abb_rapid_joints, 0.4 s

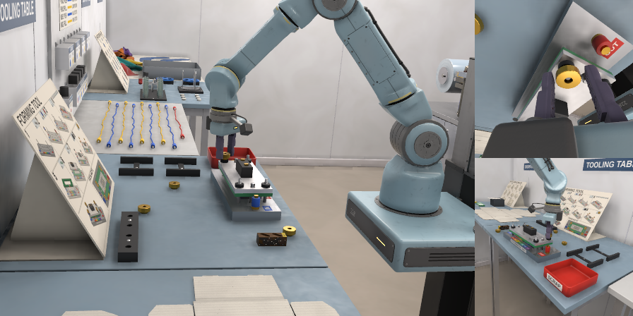R joints 6 32 -13 107 -2 49 9, 528 -132 87, 0 1 -100, -73 -68 0, 35. Torso joints 510. Base. Camera 748 1255 480, -18 -94 -27, -98 17 7
MoveAbsJ [6.0,32.1,-13.3,107.3,-2.0,49.0,8.8], vmax, fine, tool0;
g_MoveTo 34.7;
Set_torso [510.4];
Set_base [0.0,0.0,0.0];

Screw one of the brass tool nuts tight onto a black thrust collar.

MoveAbsJ [16.1,29.9,0.8,110.3,-13.0,46.5,-32.2], vmax, fine, tool0;
g_MoveTo 34.2;
Set_base [0.0,-0.2,0.0];
